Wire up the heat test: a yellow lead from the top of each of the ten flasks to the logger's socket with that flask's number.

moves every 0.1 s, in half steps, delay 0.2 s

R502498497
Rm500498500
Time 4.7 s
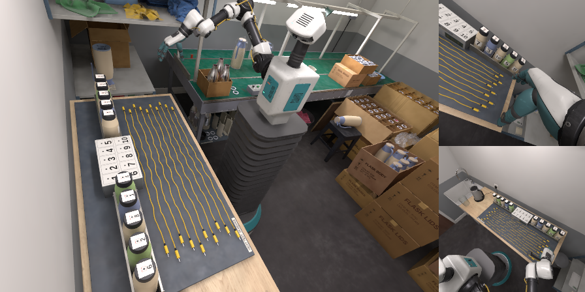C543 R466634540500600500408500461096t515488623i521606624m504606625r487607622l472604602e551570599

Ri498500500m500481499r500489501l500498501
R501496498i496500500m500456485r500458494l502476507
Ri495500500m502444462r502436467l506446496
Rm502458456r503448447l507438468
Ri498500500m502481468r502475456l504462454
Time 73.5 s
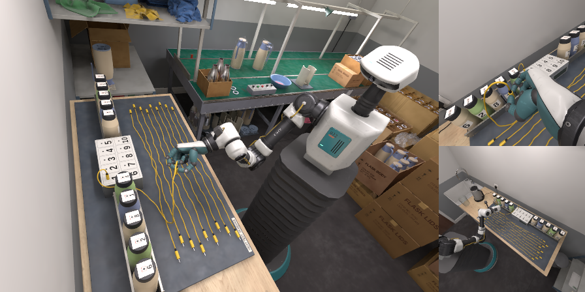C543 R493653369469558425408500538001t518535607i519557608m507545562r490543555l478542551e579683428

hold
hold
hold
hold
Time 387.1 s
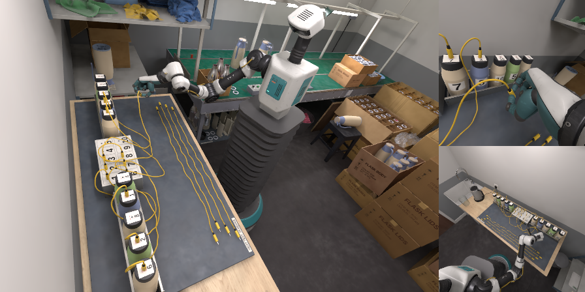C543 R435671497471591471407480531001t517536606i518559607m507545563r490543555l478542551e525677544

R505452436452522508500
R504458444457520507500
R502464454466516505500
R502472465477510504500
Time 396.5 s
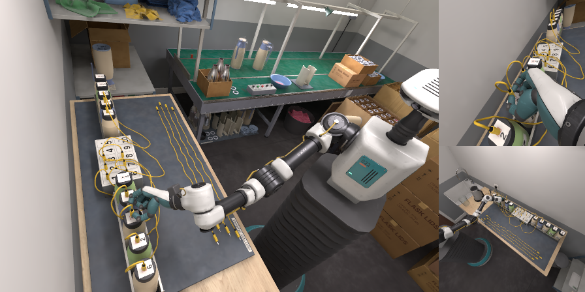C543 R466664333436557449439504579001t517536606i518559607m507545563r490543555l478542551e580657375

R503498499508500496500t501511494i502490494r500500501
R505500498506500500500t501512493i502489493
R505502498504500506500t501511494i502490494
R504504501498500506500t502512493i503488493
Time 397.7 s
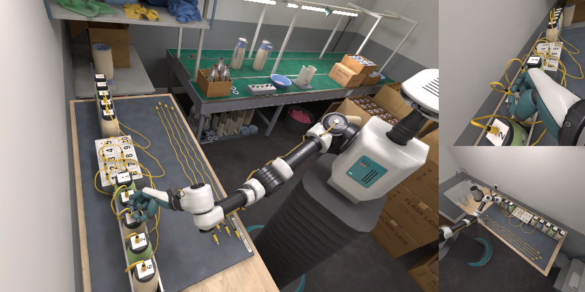C543 R466666333437559449439503579000t517536607i519557606m507545563r490543556l478542551e579657375

hold
R502498501t502513492i502489494
R503496503t499500500i500499500
Rt499498500i499502500
Rt500495500i499504500
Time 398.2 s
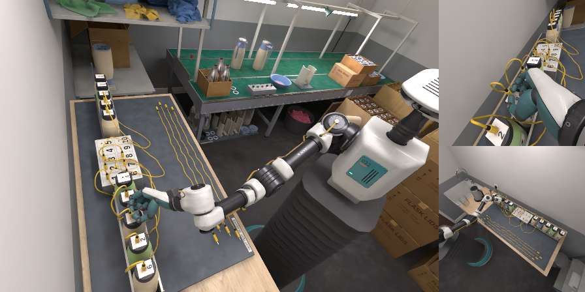C543 R466666333437560450439503579000t518536607i520557607m507545563r490543556l478542551e580657375

R501492498499500504500t501493500i499507500m500499503r500499502l500499501
R499490497499498508500i499505501m500499506r500496504l500498505
R497490497499498510500t500497500r500499505l500499504
R497492497497498509500m499500506r500499503l501498504
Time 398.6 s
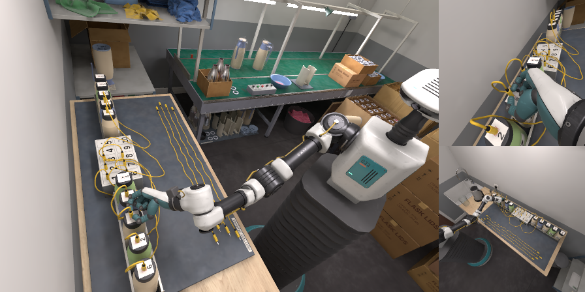C543 R466666333437559450439503579004t517534607i519560607m507545563r490543556l478542551e580657375

R499494496498498506500m499500505r500501505l501499504
R503494499m500499505l501499504
Rl500501503
Rr500500502l500500501
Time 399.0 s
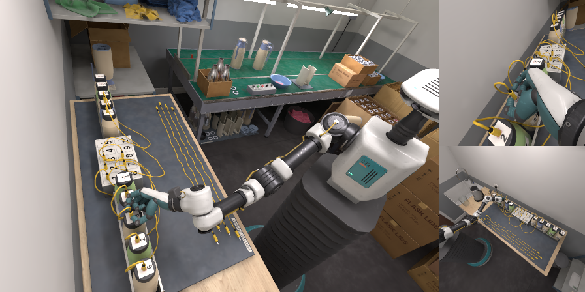C543 R464665332434555448438500578010t518529607i518564608m506544571r490541561l479539556e580658376

Rm500500501l500500501
Rt500505500i500495500r500499502
Rr500499501
Ri500495500
Rt500502500i500495500
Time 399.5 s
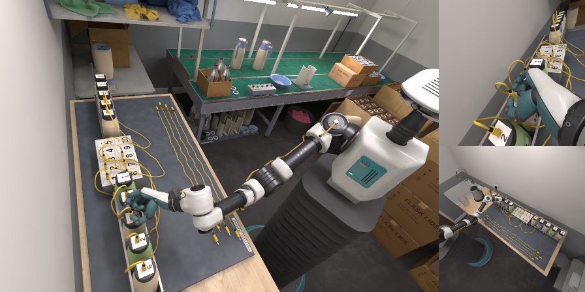C543 R464665332434555448438500578008t517530607i518563608m506543574r490541565l478539559e580658376

Rt500502500i501495500
Rt500498499i500499499
Rt501507495i502492495m500500498r500500498l500500499
Rt502517489i503485489m500500497r500500497l501500497
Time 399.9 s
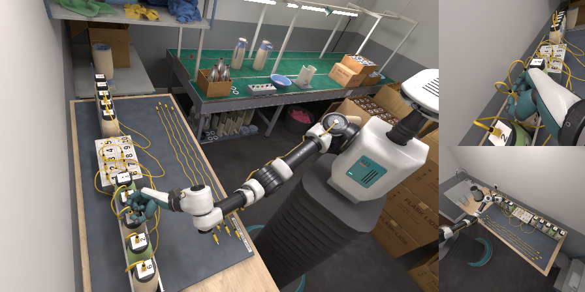C543 R464665332434555448438500578002t517534607i518557608m506543574r490540566l478539560e580658376

Rt503523485i504480485m500500497
Rt503521487i504481486m500500497r500500497l501501497
Rt503521488i504479486m500500497r500500497l501501497
R504494501t503519489i504480487m500500497
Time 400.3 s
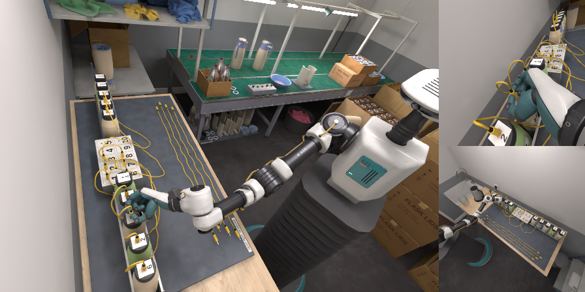C543 R464665332435555448438500578000t518536604i519556607m506543572r490540564l479539557e580658376

Rt503515492i504484490m500500497r500500497l500500498
Rt502511494i502487492m500500497l500500498
Rt502509496i502490494m500500497r500501497l500500498
Rm500500497r500501497l500501498
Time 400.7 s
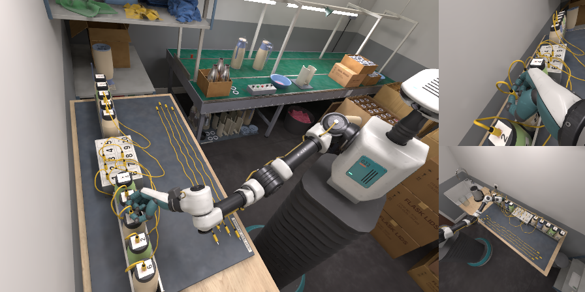C543 R464665332434555448438500578000t517536605i519556607m507543568r490540560l479540554e580658376

R504498499501500503500m500500497
R504502499503500503500
R504504499503500503500m500501499r499501499l500501499
R504508499504500501500t501511494i502489493m500502499
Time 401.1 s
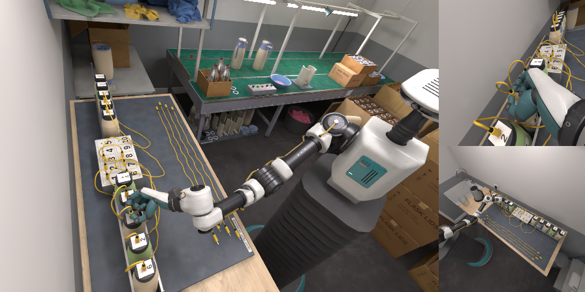C543 R464665332434554448438499578000t518535605i519556607m507544564r491541557l479541552e580658376

R504512499507500498500t502514493i503487492r499502499
R503514499508500496500t502516492i502485490
R503514499506500502500t502518490i501483488
R504518499504500508500t502520489i504481487
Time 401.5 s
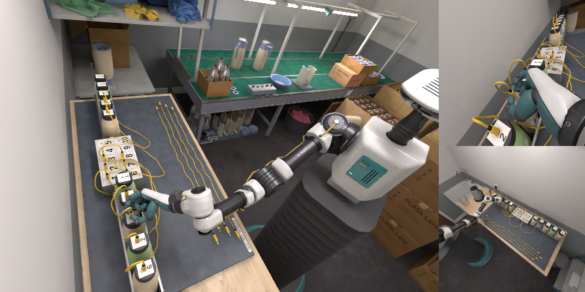C543 R464666332433555450438496578000t518536605i521555607m507545562r490542556l478541551e580658375

R506518502495500507500t502522487i504479485
R505518504487500500500
R502518505488500492500
R501518503495500485500
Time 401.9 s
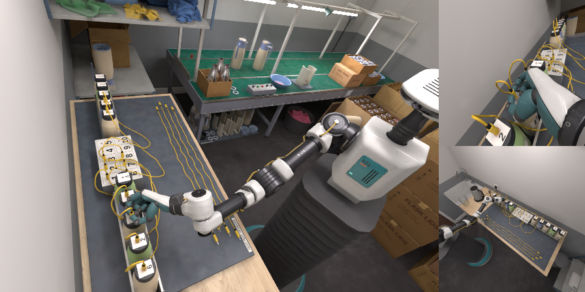C543 R464666332431553450438493578000t519536604i519555607m507545562r490543556l478542551e580659376

R501518498505500487500
R503518497513500492500
R505518498509500499500
R506516500501500504500
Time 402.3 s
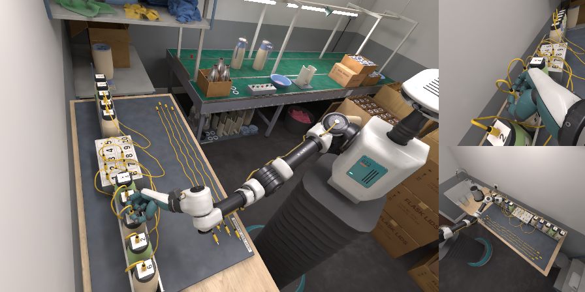C543 R464666332434554448438500578000t519537604i519555607m507545562r490543556l478542551e579657376

hold
hold
hold
R504504499
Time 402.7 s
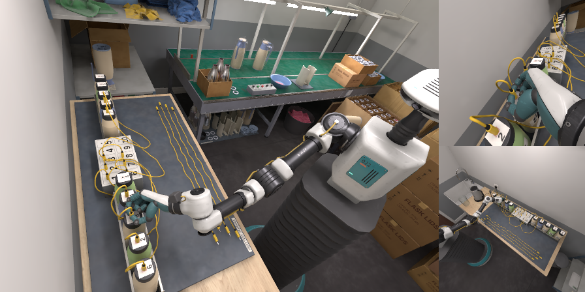C543 R464667332434555449438497578000t519537604i519555607m507545562r490543556l478542551e580658376

R504500501t503520488
R504494501
R504492501
R504490499
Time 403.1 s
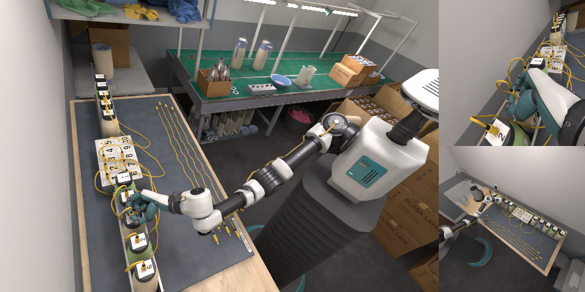C543 R464667332434555449438497578000t518537605i519555607m507545562r490543556l478542551e580658376

hold
hold
R504492499499500502500
Rt502516491i503483488
Rt501506498i501493497
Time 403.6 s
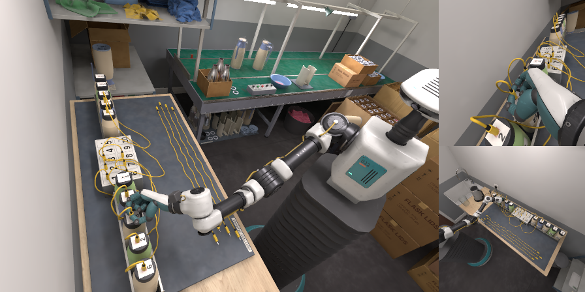C543 R464667332434555449438497578000t518537605i519555607m507545562r490543556l478542551e580658376

R504494501t500499500i500501500
R504496501t501497501i500503500
Rt501495500i500504499
Rt500493500i499507499m500499505r500498504l500500503
R508496503i498507500m500498507r500499504l500499503
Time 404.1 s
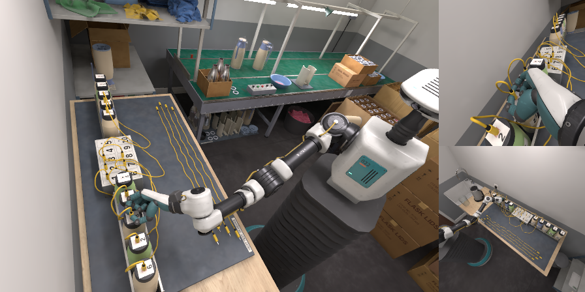C543 R464667332433555449438497578002t518535606i519558608m507545562r490543556l478542551e580658376

R519486511t499499500i499504500m500499508r500498507l501498506
R535478521t500501501m500499507l500499504
R558480527503494499500i500499500r500500504l500500503
R579492528505486498500r500500502l500500502
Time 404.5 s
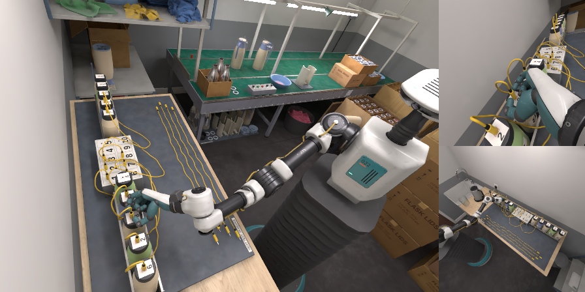C543 R465666332434555449438497578011t518528606i518565607m507544568r490541559l478541554e581660376

R598508524512472496500m500500501r500500502
R605524520517458495500
R609534515519450494500r500500502l501500501
R608538513520450492500
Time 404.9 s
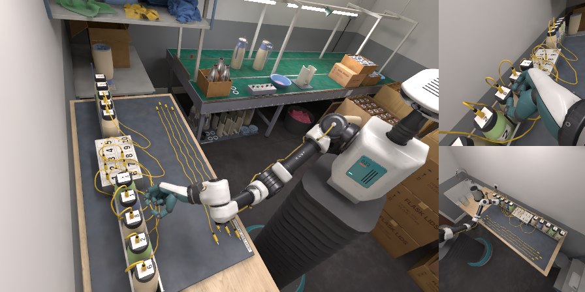C543 R478664338438557446432496574009t518529607i518564607m507543573r490541564l478540558e589673384

R607540510522450493500
R607542508521448495500l500499501
R607542508519448494500
R607540510520450492500
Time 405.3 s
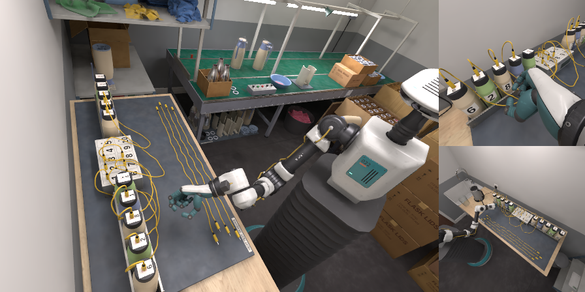C543 R503673341463569437410491542009t518530607i518564607m507543574r490541566l479540559e600686399

R607542510520448492500
R605544508520448492500
R602548506520450492500
R594554506520450492500
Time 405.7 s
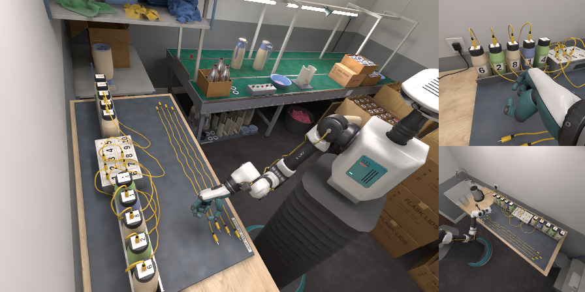C543 R526683343489578439401491506009t518530607i518564607m507543574r490541566l478539560e610692412

R566562500517458493500
R536566496513468494500
R509558493508480496500
R494542494
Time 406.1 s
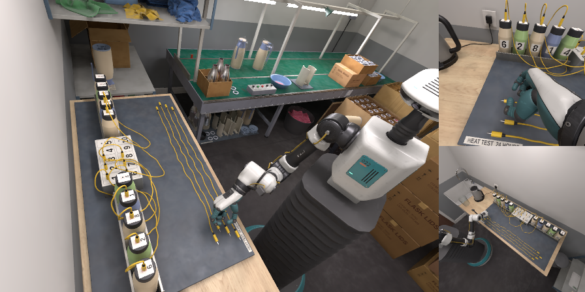C543 R544692345510585449403496475009t518530607i518564607m507543574r490541566l478539560e616694421

R493522495
hold
R503498499500500500500
hold
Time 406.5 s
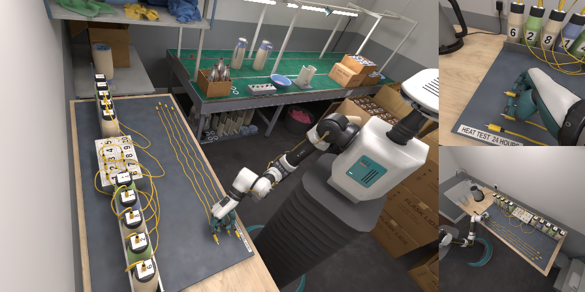C543 R545704344518587454407500464009t518530607i518564607m507543574r490541566l478539560e617694423

R501496498
hold
hold
hold
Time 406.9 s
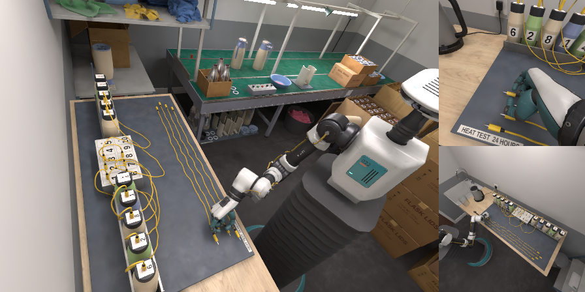C543 R545704344518587454407500464009t518530607i518564607m507543574r490541566l478539560e617694423

hold
hold
R501498498
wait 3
R492512493502496501500
R482528490502492501500
R477540488500490500500
R478544490500490500500
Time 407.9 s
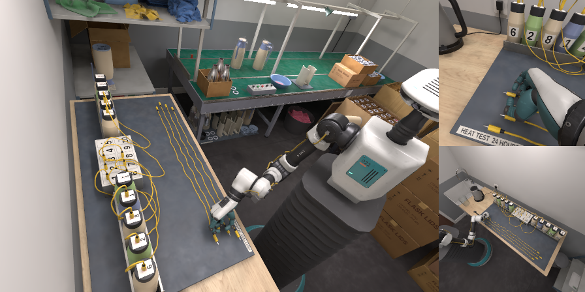C543 R544705344518587455407500463009t518530607i518564607m507543574r490541566l478539560e616693422

R487538493
R497528497
R503520499
R504516501
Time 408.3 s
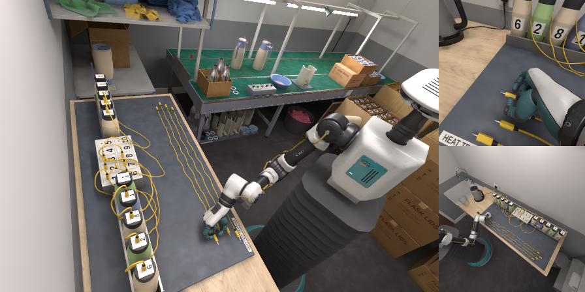C543 R540714342521588457410501457009t518530607i518564607m507543574r490541566l478539560e613693422

R506516502t499500500
R506522502
R506522502i500500501
Rm500501501
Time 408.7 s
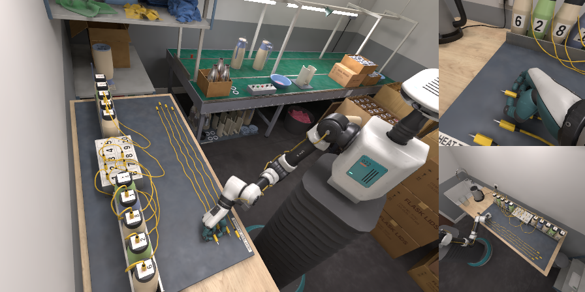C543 R540716342520587456410499457009t519530606i518564607m507543574r490541566l478539560e614693422

Rt498499502
Rt497499502i499500502m499501501
Rm499500501
R506522502503498497500t496499502
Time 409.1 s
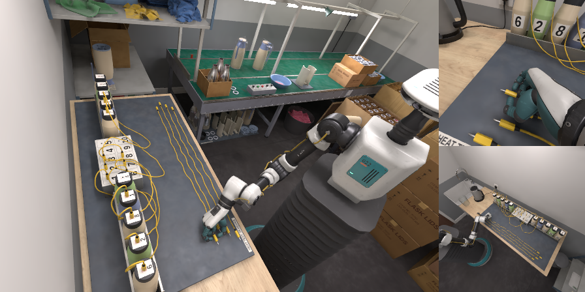C543 R540716342520587455410498457009t519530605i518564607m507544574r490541566l478539560e614693422

Ri499500502
Rt498504501i500496501
hold
hold
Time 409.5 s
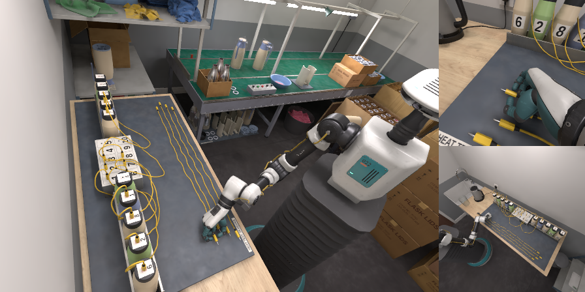C543 R540716342520587456410498456009t519530606i518564607m506544575r490541566l478539560e614693422

Ri500496501
R504522499t498502501i500496501
Rt498498501
Rt498496501i500496501
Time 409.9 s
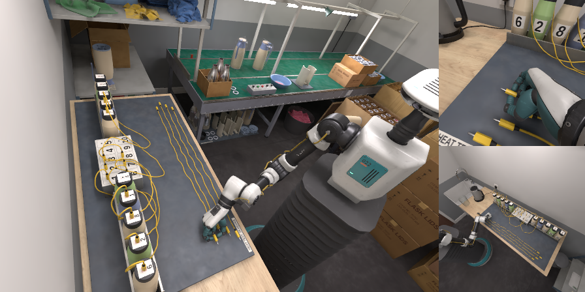C543 R540716342520587456410498456004t520534606i518561607m506544575r490541566l478539560e614693422

Rt498498501i500501501
Rt498504499i500497499m500500498r500500498l501500499
Rt499510497i501493497m501500497r500500497l501500497
Rt500513495i502489495
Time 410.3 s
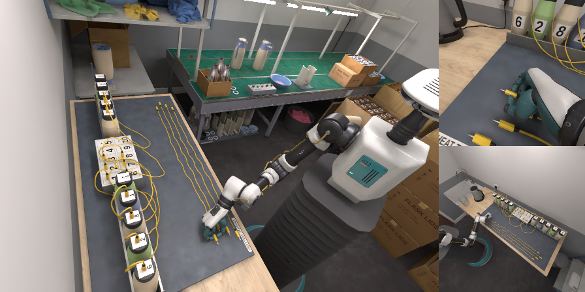C543 R540716342520587456410498456003t520533605i519558606m506544575r490541566l478539560e614693422

Rm500500497r500500497l501500497
Rt499511496m500500497r500500497l501501497
Rm500500497
Rm500500497r500500497l500500498
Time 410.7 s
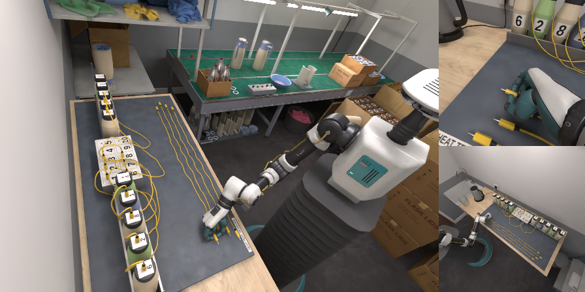C543 R540717342520588456410499456000t520536604i520557605m507544571r490540563l479539557e614693422

Rm500500497l500500498
R504514499m500500497r500501497l500500498
R504504499
R503494497m500500497r500501498l500501498
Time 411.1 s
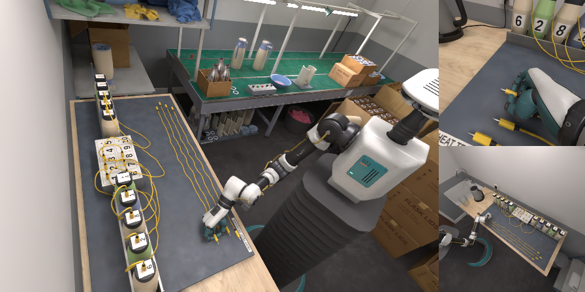C543 R540717342520587456410499456000t520536604i520557606m506544567r490540560l479539554e614693422

R501486496
R501466496t501511494i501488494m500501498r500501498
R501446498501500503500t501508496i500491496l500501499
R501434498504494512500t501504498i500495498m500501499
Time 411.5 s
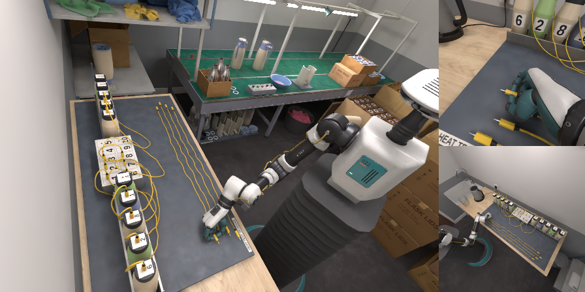C543 R540716342521588457410500456000t518537605i520557606m506544564r490541558l479540552e614693422

R499434497511484527500i500495498r499501499
R494442498518476538500l500501500
R487450502521472542500
R477454505523472544500
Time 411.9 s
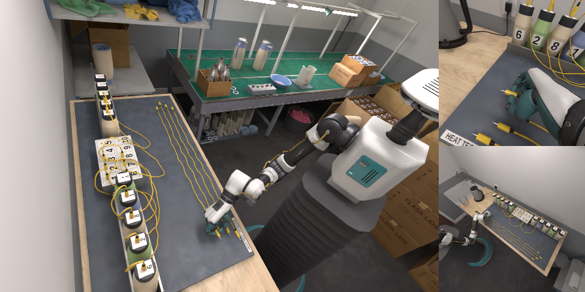C543 R540704342515591461413494452000t518536605i519557607m506545563r490542556l478541551e612692420

R469458508520472545500
R467462509520472545500
R466466511520472545500t501506497i501494497
R464468511522472546500t501505498i501495498
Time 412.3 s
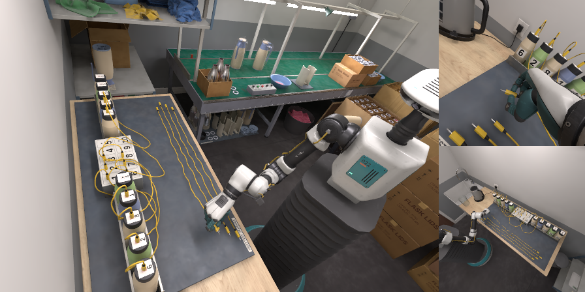C543 R534695343491597476429477433000t518536605i519557607m506545563r489543556l478542551e609692416

R464470511522472546500t501506497i501494497
R462470510522472546500t501505498i501495498
R462472512522472546500t501506497i501494497
R462474512521474543500t501508497i502493497
